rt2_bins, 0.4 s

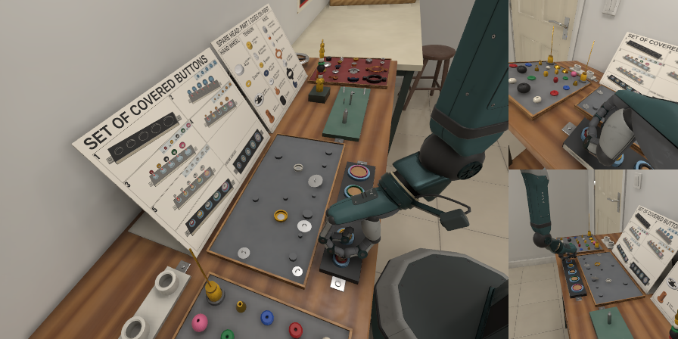R 330 402 30, -10 39 -91, 88 46 10, 0, tips 17 38 106, 19 51 108, 7 44 68. Camera 253 643 474, 55 -49 -68, -74 -67 -12

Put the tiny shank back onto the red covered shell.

0 128 128 123 128 128 128 255 128 128 128 128 128 128 128 128 128
